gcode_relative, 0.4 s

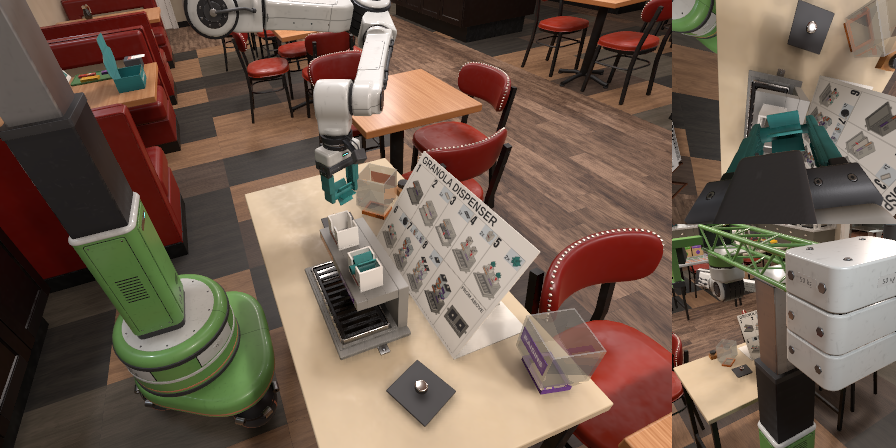R 515 -284 1021, 0 0 -100, 91 40 0, 61. Base. Camera 310 -1026 1549, 18 75 -63, 95 -31 -9

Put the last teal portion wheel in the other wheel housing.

G91 G1 X-15.8 Y-35.9 Z-10.5 A-0.3 B-0.1 C-17.7 S50.8
